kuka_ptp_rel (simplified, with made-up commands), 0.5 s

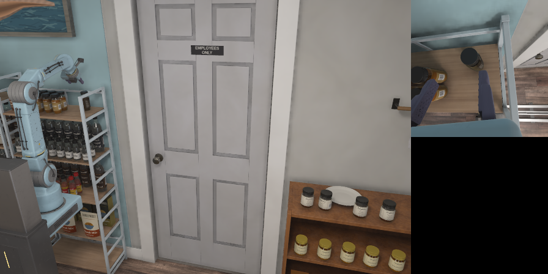R joints -7 -5 -4 87 -14 60 160, 520 32 555, 72 8 -69, 11 -99 0, 66. Torso joints 535. Base. Camera -1079 -1155 968, 89 25 -38, 27 -96 -1

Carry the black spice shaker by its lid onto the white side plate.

PTP_REL {A1 0.14, A2 2.90, A3 -0.12, A4 3.07, A5 2.87, A6 -6.76, A7 0.93}
